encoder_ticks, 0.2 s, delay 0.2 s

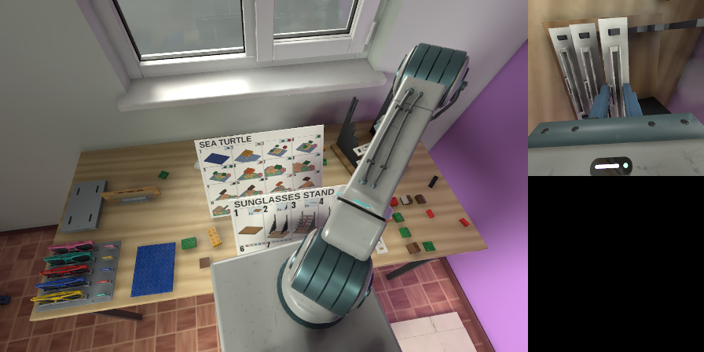R joints 45 59 -7 81 30 36 8, 493 -449 123, 22 4 -98, 96 16 22, 21. Torso joints 596. Base. Head -14 57. Camera -9 133 871, 52 -13 -84, -25 -97 0
2564,2723,1965,2974,2386,2461,2138,21,596,0,0,2048,1885,2699

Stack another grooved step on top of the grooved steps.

2564,2724,1966,2974,2387,2460,2137,32,596,0,0,2048,1885,2699
